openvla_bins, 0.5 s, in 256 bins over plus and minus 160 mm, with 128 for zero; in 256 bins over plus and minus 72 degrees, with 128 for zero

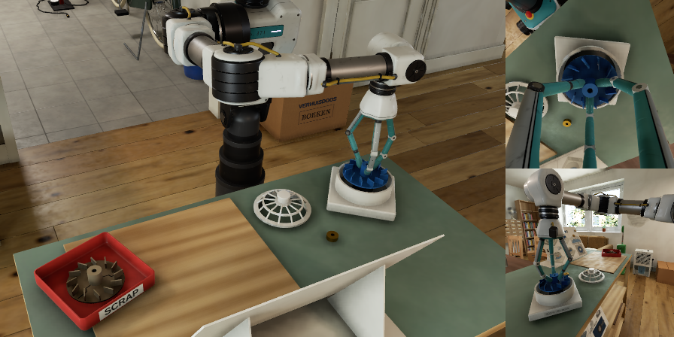R 280 -5 1307, -5 84 54, 81 35 -47, 20, tips 0 -15 198, 14 9 199, -15 9 200. Camera 826, 6 -82 -58

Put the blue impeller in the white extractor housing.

127 144 140 128 128 128 8 128 128 128 128 128 128 128 128 128
